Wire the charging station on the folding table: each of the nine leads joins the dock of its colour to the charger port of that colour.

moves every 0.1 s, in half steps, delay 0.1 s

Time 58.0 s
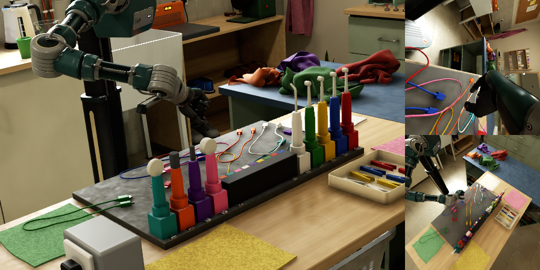C519 R486645691558582502497499600014t515526625i515566626m507544574r490540566l479539560e386581681

R467534475498466502500
R477538483498476502500
R486538491498486500500
R494526500
hold
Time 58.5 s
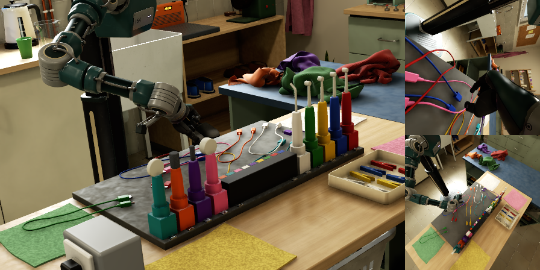C519 R480654687556581515475500597014t515526625i515566626m507544574r490540566l479539560e391588682

hold
hold
hold
R510510506502500502500
R518524509506502504500
R518536511
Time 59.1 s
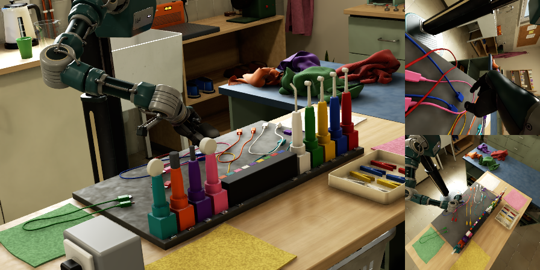C519 R481656687555582515475499597014t515526625i515566626m507544574r490540566l479539560e391590683

R510540506
R502536504
R498526504
R498514504
hold
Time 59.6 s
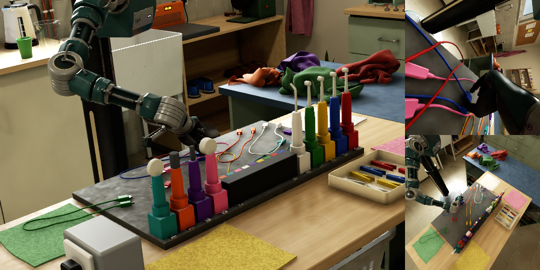C519 R483663688555582516476497597013t513527624i515566626m507544574r490540566l479539560e396596685

R500510504
Rt503500500
Rt504500500
R500508500
R496502496t505500500
R490500492500502502500
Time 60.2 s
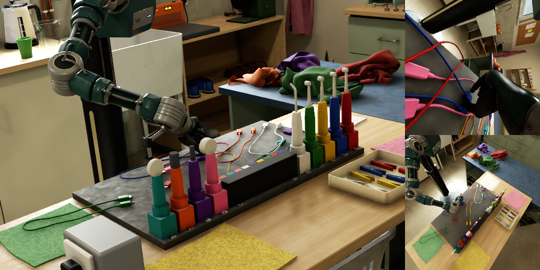C519 R483663688555582516476497597013t513528624i515567626m507544574r490540566l479539560e396596685

R484498491t506499501
R482498493500502500500t506498501
hold
Rt505497501
hold
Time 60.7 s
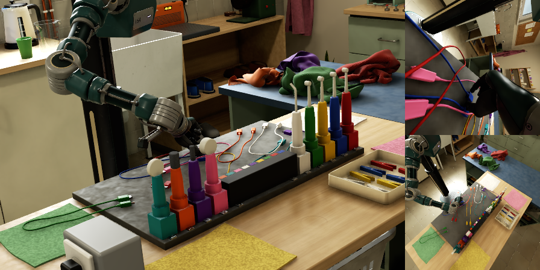C519 R481663686555582516477497597012t515528624i515567626m507544574r490540566l479539560e394595685

Rt501504500i500494500
Rt500505500
Rt500505500i501494500
Rt501506500i501493500
R498500506t501506500i501494500
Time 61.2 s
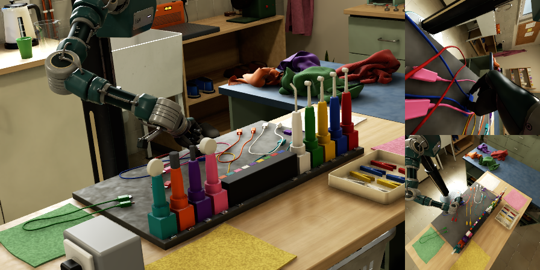C519 R481663685555582516477497597008t514530625i516561626m507544574r490540566l479539560e394595685

Rt501503499i500497499
Rt502514495i502488495m500500499r500500499l500500499
Rt504525491i504478490m500500497r500500497l500500497
Rt504525491l501500497
Rt503519494i503482493m500500497r500500497
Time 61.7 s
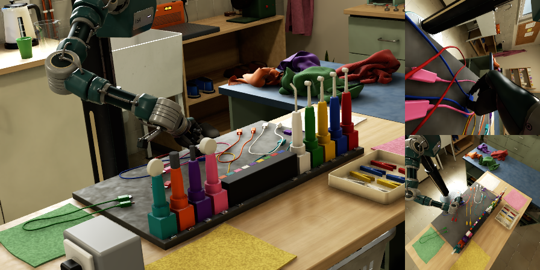C519 R481663686555582516477497597004t514532624i516558626m507544572r490540564l479539558e394595685

Rt503521492i503479491m500500497r500500497l501501497
Rt504524491i504477490m500500497
Rt503523492i503478491m500500497r500500497l500500498
Rt503514496i503486495m500500497r500501497l500500498
Rt503515495i501485494m500500497l500500498
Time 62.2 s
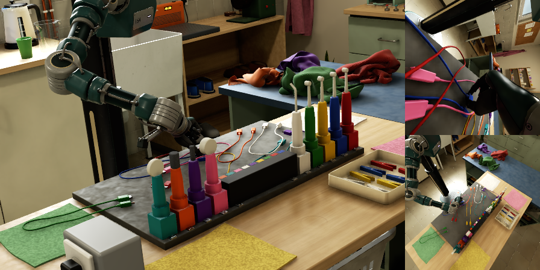C519 R481662686556581516477496597003t514533624i522558626m507544568r490540560l479540554e394595685

Rt505518494i495482492m500500497r500501498l500501498
Rt505517494i500483493
Rt501507498i502493498m500500501l500500501
Rt499500500i505500500r500500501
Rt498500500i503501500
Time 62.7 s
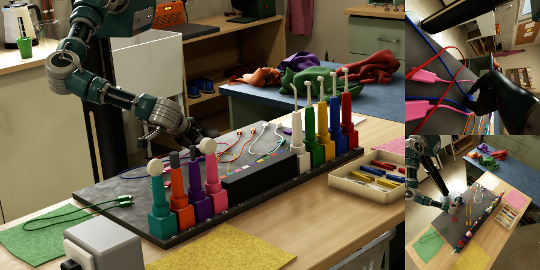C519 R481663686555582516477497597005t514531624i518558626m507544565r490541558l478540553e394595685

Rt499499500i503502500
Rt499499499i501503500
Rt500496499i501507500m500500501r500499501
Rt501496500i498510501m500499504r500499504l501499502
Rt502497500i497511501m500500506l500499504
